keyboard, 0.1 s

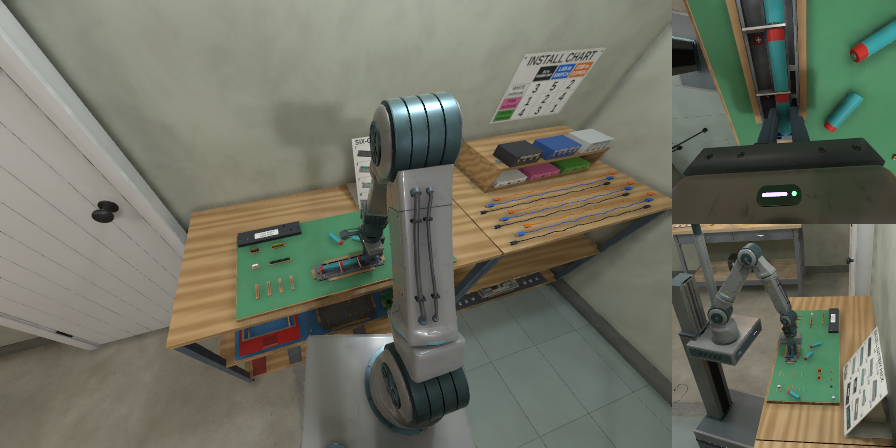R 110 677 441, 0 100 0, -27 0 96, 17. Base. Camera 721, 0 75 66, 100 0 0

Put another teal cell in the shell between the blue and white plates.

> z15
